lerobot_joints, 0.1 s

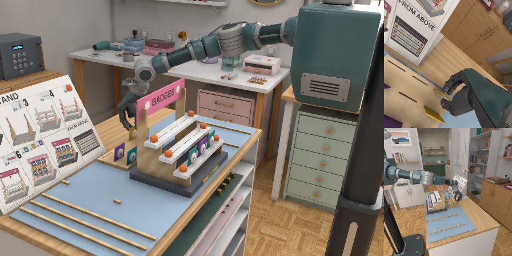R joints 77 15 -104 47 78 -52 41, 692 -73 75, -29 0 -96, 96 0 -29, 15, tips 15 32 124, 24 62 125, 6 62 126, -10 41 66, -21 39 60. Torso joints 808. Base. Camera -57 938 624, 41 -82 -40, -89 -46 4
{"j1.pos": 77.0, "j2.pos": 15.0, "j3.pos": -104.0, "j4.pos": 47.5, "j5.pos": 77.9, "j6.pos": -52.4, "j7.pos": 40.6, "grip.pos": 16, "thumb_x.pos": 15.1, "thumb_y.pos": 31.6, "thumb_z.pos": 124.2, "index_x.pos": 24.2, "index_y.pos": 61.7, "index_z.pos": 125.5, "middle_x.pos": 6.1, "middle_y.pos": 61.8, "middle_z.pos": 125.7, "ring_x.pos": -9.7, "ring_y.pos": 40.5, "ring_z.pos": 66.0, "little_x.pos": -21.2, "little_y.pos": 39.1, "little_z.pos": 59.5, "t1.pos": 808.3, "forward.pos": 0.0, "left.pos": 0.0, "turn_left.pos": 0.0}

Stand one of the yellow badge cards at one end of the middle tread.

{"j1.pos": 76.6, "j2.pos": 15.0, "j3.pos": -104.0, "j4.pos": 47.4, "j5.pos": 77.7, "j6.pos": -52.0, "j7.pos": 40.8, "grip.pos": 16, "thumb_x.pos": 15.2, "thumb_y.pos": 32.0, "thumb_z.pos": 124.5, "index_x.pos": 24.1, "index_y.pos": 61.3, "index_z.pos": 125.4, "middle_x.pos": 6.1, "middle_y.pos": 61.9, "middle_z.pos": 125.6, "ring_x.pos": -9.7, "ring_y.pos": 40.6, "ring_z.pos": 65.7, "little_x.pos": -21.4, "little_y.pos": 39.5, "little_z.pos": 59.2, "t1.pos": 808.4, "forward.pos": 0.1, "left.pos": 0.0, "turn_left.pos": 0.0}
